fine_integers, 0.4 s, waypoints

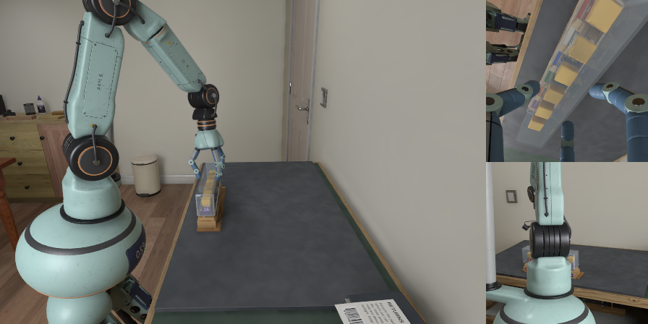R 277 161 135, 7 -13 -99, 100 -2 8, 66, tips 0 -45 147, 34 20 146, -33 20 146. Base. Camera 383 -762 529, -1 93 -36, 100 0 -2
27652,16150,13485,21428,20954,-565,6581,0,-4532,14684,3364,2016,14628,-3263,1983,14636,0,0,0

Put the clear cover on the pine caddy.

27620,16055,13026,21426,20960,-557,5075,0,-3324,14483,3159,1164,14513,-3063,1138,14517,0,12,1
